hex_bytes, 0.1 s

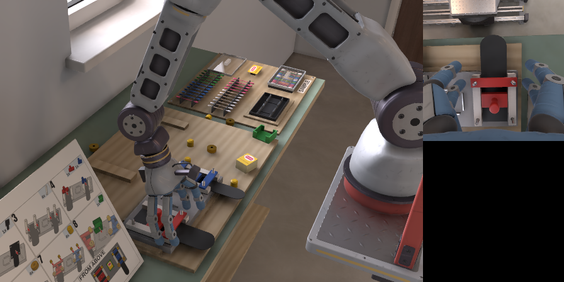R -14 834 924, 34 93 -15, -41 1 -91, 107, tips 19 -61 147, 18 61 147, -18 61 147, -18 -61 147. Camera 899, 4 56 83, 100 -6 0

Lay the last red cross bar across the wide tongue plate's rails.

7EB7C77997D87ED88A2B88007F3800800800800800800800800800800
